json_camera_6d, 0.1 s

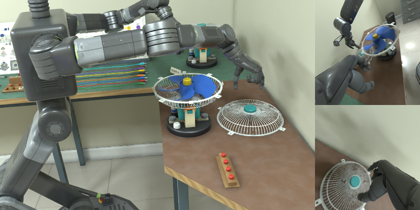R 341 -70 1238, 6 88 46, 99 1 -15, 54, tips 15 0 124, 15 94 125, 6 44 74, -10 40 66, -22 39 59. L 70 -229 1400, 8 88 47, -60 -34 73, 37, tips 15 -21 124, 24 -72 125, 6 -73 125, -10 -40 66, -21 -39 60. Camera 688, -7 -88 -47
{"right": {"position": [0.341, -0.070, 1.238], "rotation": [0.139, -0.466, 0.874, 0.989, 0.014, -0.150], "gripper": 0.054, "thumb": [0.015, 0.000, 0.124], "index": [0.015, 0.094, 0.125], "middle": [0.006, 0.044, 0.074], "ring": [-0.010, 0.040, 0.066], "little": [-0.022, 0.039, 0.059]}, "left": {"position": [0.070, -0.229, 1.400], "rotation": [-0.798, 0.335, -0.502, -0.598, -0.335, 0.728], "gripper": 0.037, "thumb": [0.015, -0.021, 0.124], "index": [0.024, -0.072, 0.125], "middle": [0.006, -0.073, 0.125], "ring": [-0.010, -0.040, 0.066], "little": [-0.021, -0.039, 0.060]}}

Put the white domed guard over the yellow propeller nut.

{"right": {"position": [0.354, -0.032, 1.259], "rotation": [-0.174, -0.456, 0.873, 0.982, -0.143, 0.121], "gripper": 0.054, "thumb": [0.015, 0.000, 0.124], "index": [0.015, 0.094, 0.125], "middle": [0.006, 0.044, 0.074], "ring": [-0.010, 0.040, 0.066], "little": [-0.021, 0.039, 0.059]}, "left": {"position": [0.069, -0.229, 1.399], "rotation": [-0.798, 0.335, -0.502, -0.598, -0.336, 0.727], "gripper": 0.037, "thumb": [0.015, -0.020, 0.124], "index": [0.023, -0.071, 0.125], "middle": [0.006, -0.073, 0.125], "ring": [-0.010, -0.040, 0.066], "little": [-0.021, -0.039, 0.060]}}
